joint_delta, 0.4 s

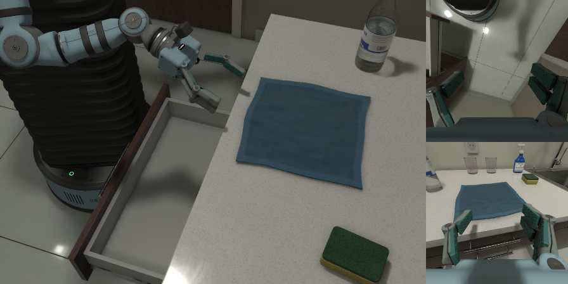R joints -3 38 106 -21 -52 -119, 474 -493 493, 78 -55 -30, -57 -82 2, 95. L joints 34 0 81 0 -115 0, 454 212 394, 0 0 -100, 0 100 0, 120. Torso joints 385. Camera 423 -1152 1167, 2 61 -79, 100 -6 -2

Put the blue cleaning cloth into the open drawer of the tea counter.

R795429271632387240500 L500501500501499500500
